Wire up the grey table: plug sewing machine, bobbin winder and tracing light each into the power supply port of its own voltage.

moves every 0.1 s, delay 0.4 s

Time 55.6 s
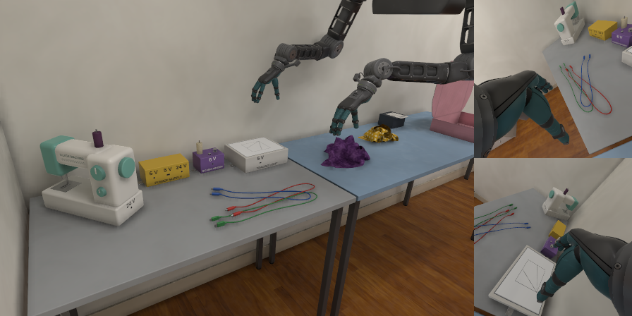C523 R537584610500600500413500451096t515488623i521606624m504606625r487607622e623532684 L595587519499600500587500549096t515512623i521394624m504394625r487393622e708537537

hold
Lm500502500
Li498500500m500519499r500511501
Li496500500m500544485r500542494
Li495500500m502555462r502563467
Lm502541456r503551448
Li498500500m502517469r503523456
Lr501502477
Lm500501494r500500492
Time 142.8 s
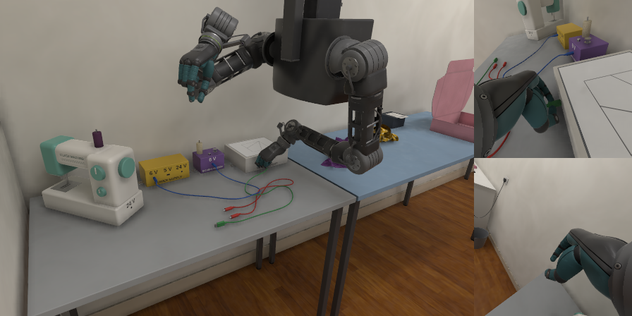C523 R474544449488597478452474416010t515529624i515565626m507543574r490540566e465555552 L530653578479592533580496560001t516465607i519444608m506455563r490458556e606606497

Lt502503500i499494500m500501507r501504508
Lt502504500i499493500r500502507
Lt502504500i499493500m500500502r500501505
Li500497500m500500502r500499503
Lm500500502
L501498499t500502500i500499500m500500503
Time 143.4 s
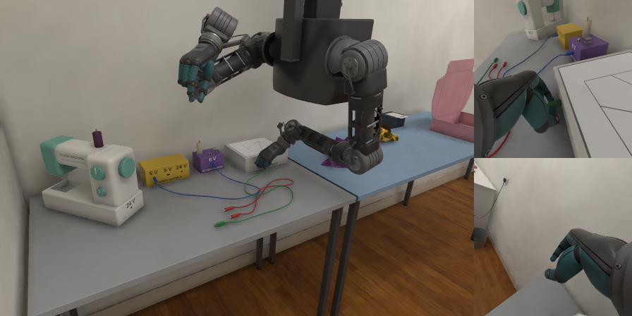C523 R474544449488597478452474416010t515529624i515565626m507543574r490540566e465555552 L530653577479592533580496560003t517467607i518440608m506457570r490460562e607606497

L504488494500499500500r500500501
L508478486500496500500
L513470473500489501500r500500499
L513470460499482501500r500500499e522495489
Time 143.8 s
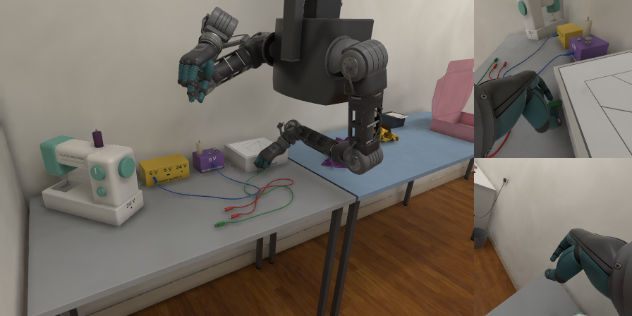C523 R474544449488597478452474416010t515529624i515565626m507543574r490540566e465555552 L530653577479592533580496560009t518470606i518436608m506457572r490460566e607606497

L502479450499478500500e516496489
L487491444499476500500e507498490
L477500442499476500500e501500492
L474504442499477500500e497502494
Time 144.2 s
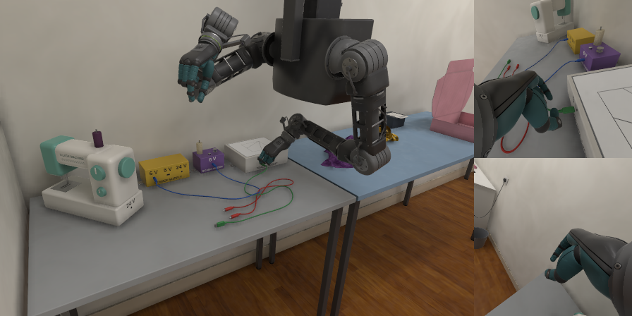C523 R473544449488597478452474416010t515529624i515565626m507543574r490540566e465555552 L533645571477592532576497565011t518472606i518435608m506457574r490460567e612605495

L473506442499478500500e494503496
L473506442499478500500e491503498
L473506443499477500500e488503500
L472505444499477500500e484504502
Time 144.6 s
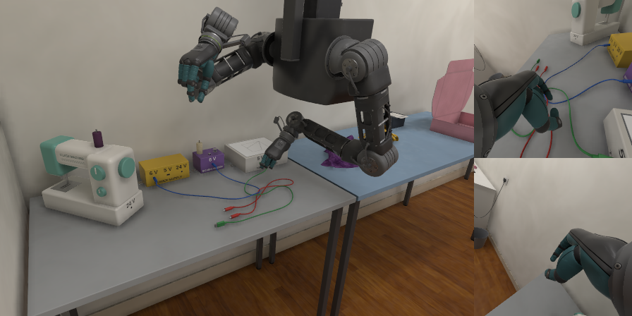C523 R473544449488597477452474416010t515529624i515565626m507543574r490540566e465555552 L528640546467592521547497588011t518472606i518435608m506457574r490460566e616604490

L472505444498478500500e481505503
L473505443499478500500e478505503
L473505443499478500500e474505503
L472506443499478500500e470504503
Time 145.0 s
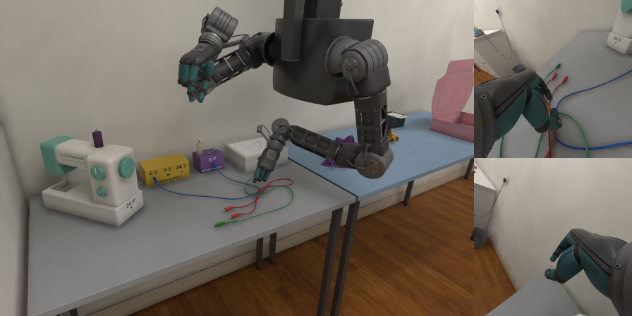C523 R474544449488597478452474416010t515529624i515565626m507543574r490540566e465555552 L516642521462592509517497599011t518472606i518435608m506457574r490460566e612606489

L472506444499478499500e466504503
L472505444499478499500e463502501
L473505445499478500500e461501499
L475505448500480500500e460499495
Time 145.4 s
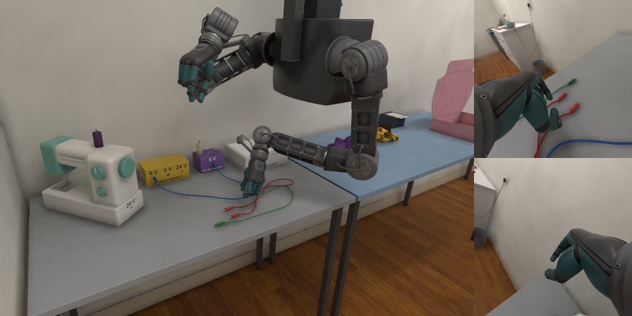C523 R474544449488597478452474416010t515529624i515565626m507543574r490540566e465555552 L504644497462592495485499599011t518472606i518435608m506457574r490460566e604608490

L478504456500483500500e462498485
L482503463500486500500e467496482
L486502471499489500500e475496487
L491502481500492500500e482496489
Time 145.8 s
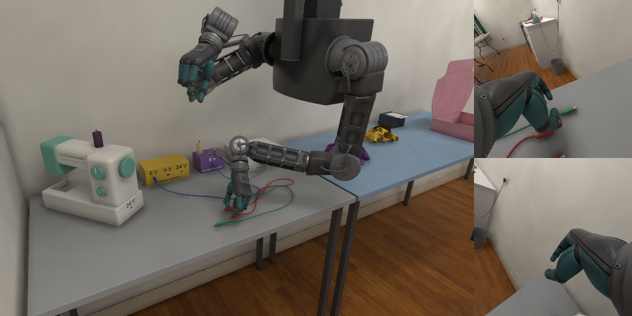C523 R473544449488597478452474416010t515529624i515565626m507543574r490540566e465555552 L493647476465593484458500591011t518472606i518435608m506457574r490460566e588609491

L496501491500496500500
L499500496
hold
hold
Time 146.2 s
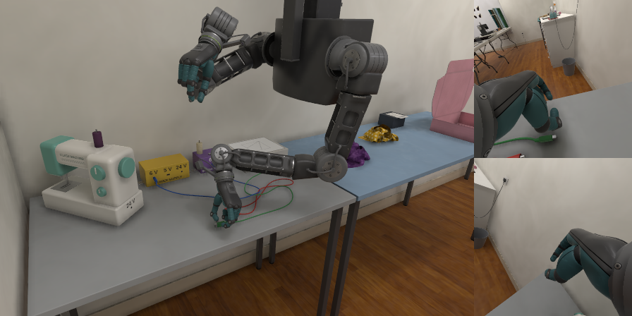C523 R473544449488597478452474416010t515529624i515565626m507543574r490540566e465555552 L485648459470593477438500579011t518472606i518435608m506457574r490460566e575607485

hold
L500500501
B495500495
B484500482
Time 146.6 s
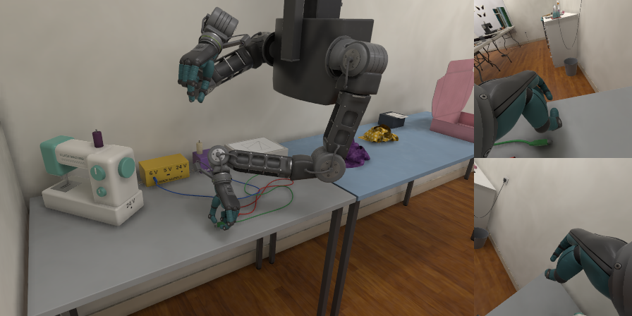C523 R474544449488597478452474416010t515529624i515565626m507543574r490540566e465555552 L484648458471593476437500577011t518472606i518435608m506457574r490460566e572607483

B468500464
B454499449
B444498439
B442495436
B445493439
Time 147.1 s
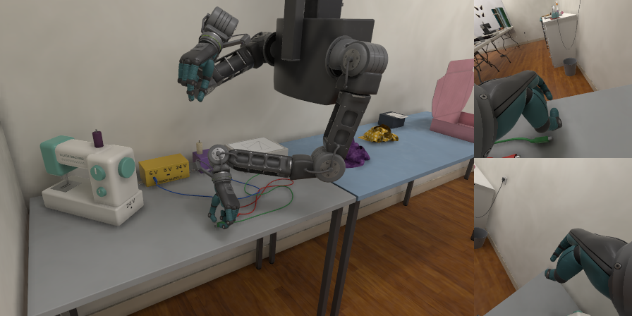C523 R473544452487597478450474417010t515529624i515565626m507543574r490540566e467555556 L484648460470592477438500579011t518472606i518435608m506457574r490460566e573607485

L499500500500500500500 B454492448
B466492462
B482495479
hold
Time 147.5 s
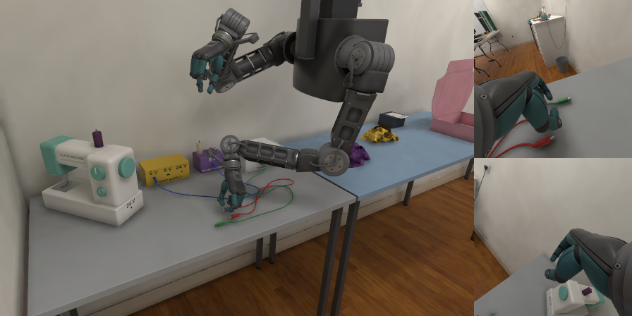C523 R478544480484597480437474427010t515529624i515565626m507543574r490540566e488555583 L490648486467593482452500588011t518472606i518435608m506457574r490460566e581607496

hold
hold
hold
hold
